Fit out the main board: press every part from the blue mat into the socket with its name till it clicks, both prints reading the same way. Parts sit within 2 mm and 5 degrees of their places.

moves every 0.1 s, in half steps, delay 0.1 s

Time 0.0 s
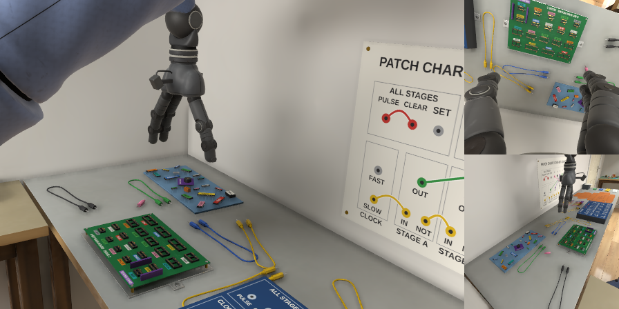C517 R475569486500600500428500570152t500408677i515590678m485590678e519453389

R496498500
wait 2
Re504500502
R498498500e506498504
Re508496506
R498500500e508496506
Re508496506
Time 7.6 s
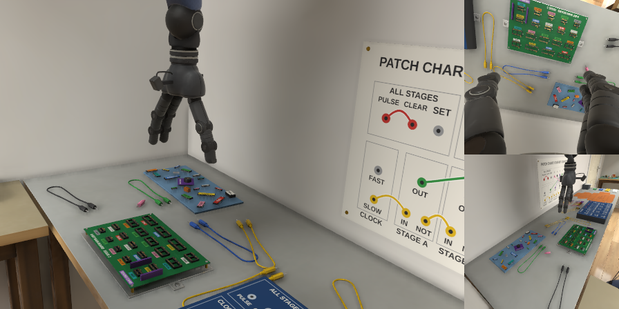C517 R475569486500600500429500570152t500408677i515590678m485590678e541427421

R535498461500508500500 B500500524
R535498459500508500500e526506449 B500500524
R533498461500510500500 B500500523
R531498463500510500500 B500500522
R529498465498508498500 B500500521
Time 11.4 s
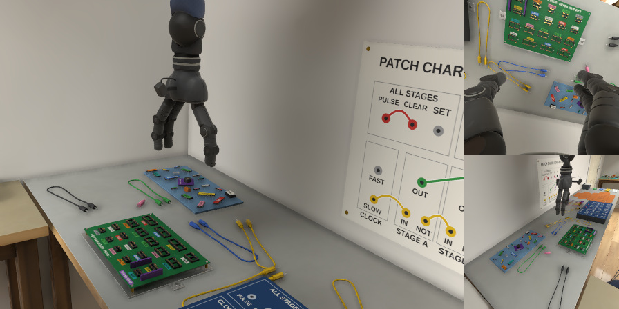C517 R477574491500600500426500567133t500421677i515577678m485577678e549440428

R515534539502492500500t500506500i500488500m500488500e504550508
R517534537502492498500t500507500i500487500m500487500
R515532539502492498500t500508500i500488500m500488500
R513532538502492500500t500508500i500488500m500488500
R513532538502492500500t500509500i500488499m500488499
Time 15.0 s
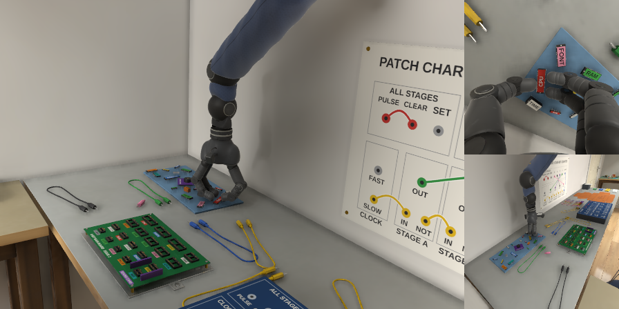C517 R495623538500600500408499540015t500480659i515518660m485518660e535474457

hold
hold
hold
Rt500506500i500495500m500495500
hold
Ri500495500m500495500
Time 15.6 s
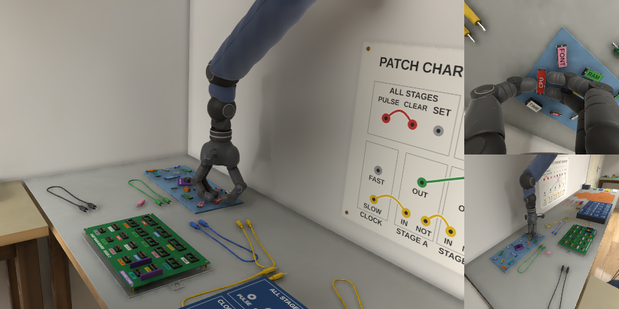C517 R495624538500600500408500540013t500482659i515517660m485517660e535475458

Rt500500499i500499499m500499499
Rt500502497i500498498m500498498
Rt500504496i500496497m500496497
Rt500506497
hold
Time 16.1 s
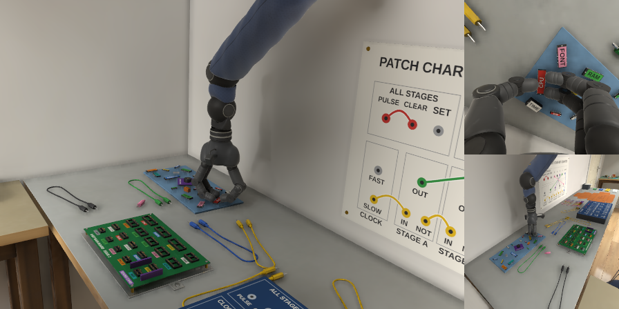C517 R495624538500600500408500540009t500483659i515515660m485515660e535475458

hold
hold
R498486500t500508495i500493497m500493497
R496474498t500510494i500492496m500492496
R484468485500492500500
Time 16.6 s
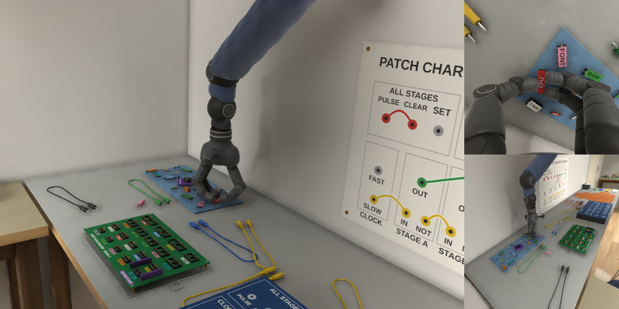C517 R495623538500600500408500540009t500484659i515515660m485515660e535474457

R469468471500480500500
R448468450500464500500
R428468432498452500500
R419474421498444500500
R415482419498440500500e502486498
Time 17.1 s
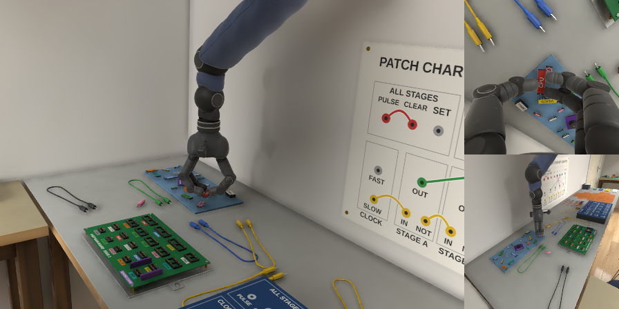C517 R485615528500600501401500516009t500484659i515515660m485515660e538469454

R415490417498440502500
R415498417498440502500e502518496
R417508419500442500500
R423514425500448500500
R440518444498460500500
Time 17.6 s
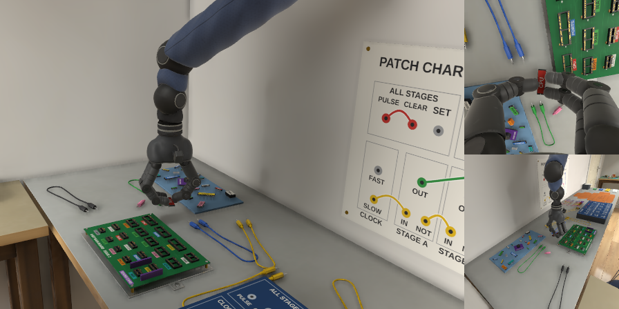C517 R463614506500600501408501461009t500484659i515515660m485515660e538469454

R461518463498474500500
R481510481500488502500
R494502494500496502500
hold
hold
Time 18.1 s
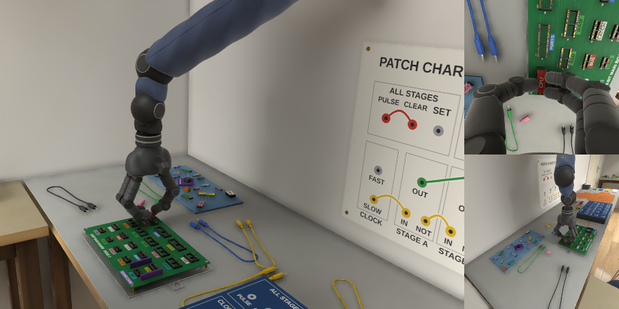C517 R454618498500600501419500442009t500484659i515515660m485515660e536473456

hold
R496504500
R496510500
R498510500
R498508500
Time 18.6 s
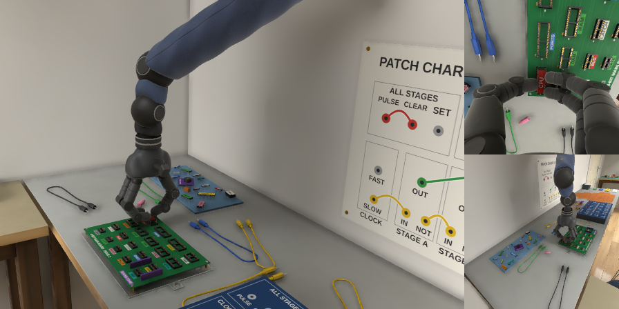C517 R454620498500600500419500442009t500484659i515515660m485515660e535474457

R498508498
R498510498
R498518498
R498526498
R498530498
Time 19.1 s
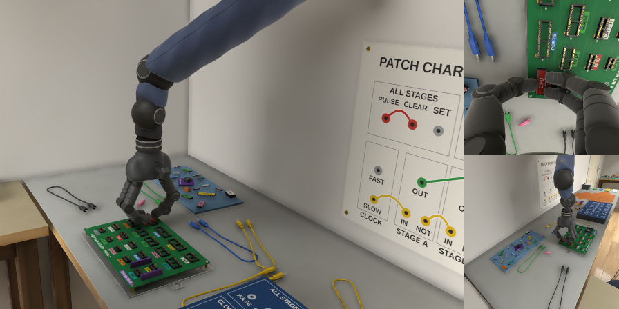C517 R454621498500600501419500442009t500483658i515515659m485515659e535475457

R498532498
R498532498
R498528498
R498518498
R498508498t500508498i500493499m500493499
R498498498t500503499i500497499m500497499
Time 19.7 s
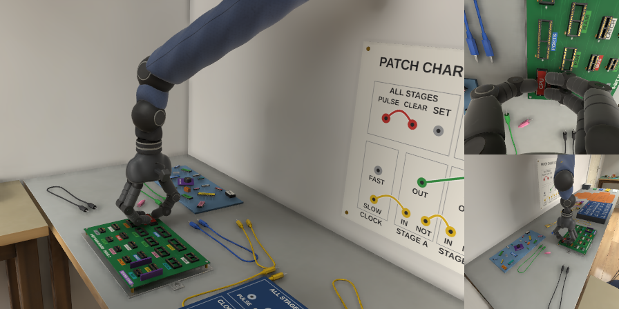C517 R454622498500600501419500442010t500483656i515515658m485515658e535476457

R496490498t500500499i500499499m500499499
R496490498
hold
hold
hold
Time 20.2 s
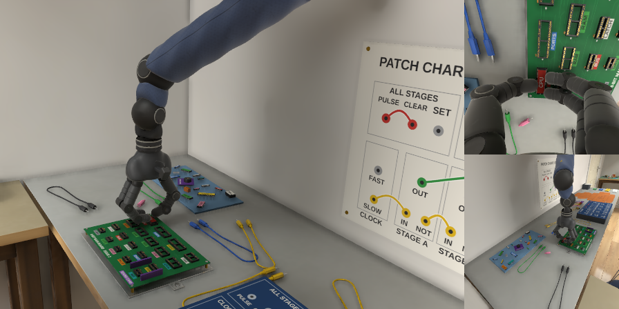C517 R454621498500600500419500442010t500482657i515515658m485515658e535475457

R498496498t500500501i500501501m500502501
Rt500499502i500502502m500502502
Ri500503502m500503502
R498498498
Rt500499501i500502501
Rm500501501
R498498498
hold
R498496498
R498492498
